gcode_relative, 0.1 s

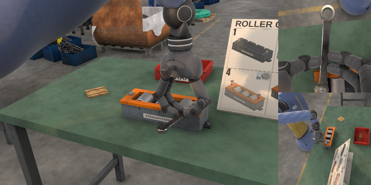R 719 -305 929, -6 -6 -100, -15 99 -5, 10, tips 0 -17 159, 15 15 161, -15 16 160. Base. Camera 212 -724 1306, 59 69 -42, 73 -68 -8

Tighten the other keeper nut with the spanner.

G91 G1 X0.0 Y0.0 Z0.0 A0.0 B0.0 C0.0 S0.0
